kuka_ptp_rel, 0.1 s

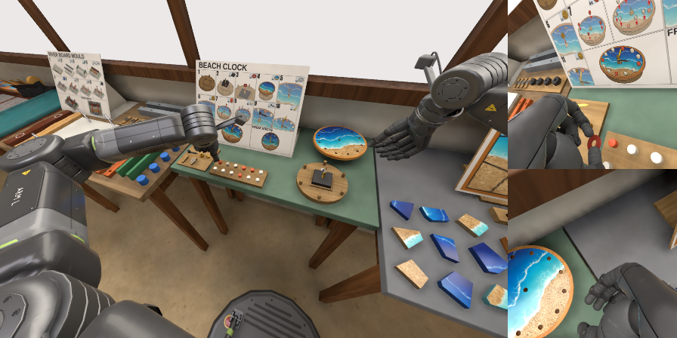R joints 103 34 -84 79 -99 84 -67, 633 -139 897, 0 59 -81, 48 -71 -52, 23, tips 15 28 125, 21 66 125, 4 66 125, -13 67 122, -28 69 110. L joints 91 65 -81 121 50 -99 97, 491 339 842, 0 0 -100, -70 -71 0, 6, tips 18 -31 106, 18 -61 108, 6 -44 67, -10 -41 60, -22 -41 55. Torso joints 173. Base. Camera 161 33 1250, 59 29 -76, 37 -93 -7

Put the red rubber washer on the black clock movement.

R: PTP_REL {A1 -0.62, A2 -0.08, A3 0.60, A4 -1.61, A5 0.96, A6 -0.11, A7 2.41}
R: GRIP(23.4)
L: PTP_REL {A1 0.12, A2 -3.69, A3 0.39, A4 -0.08, A5 0.02, A6 -1.89, A7 1.08}
L: GRIP(4.0)
